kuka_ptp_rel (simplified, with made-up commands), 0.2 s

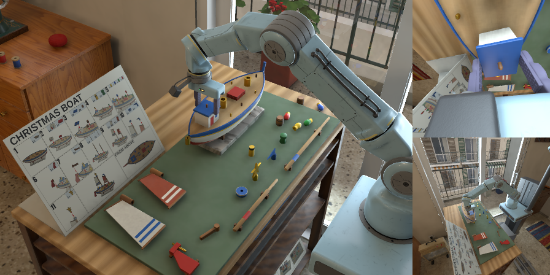R joints -7 49 -18 76 -2 68 57, 677 -31 170, 0 1 -100, -100 1 0, 55. Torso joints 574. Base. Camera -31 942 1054, 44 -62 -65, -82 -57 0

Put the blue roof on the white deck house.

PTP_REL {A1 0.11, A2 0.25, A3 0.06, A4 0.08, A5 0.21, A6 -0.40, A7 0.00}
GRIP(44.3)
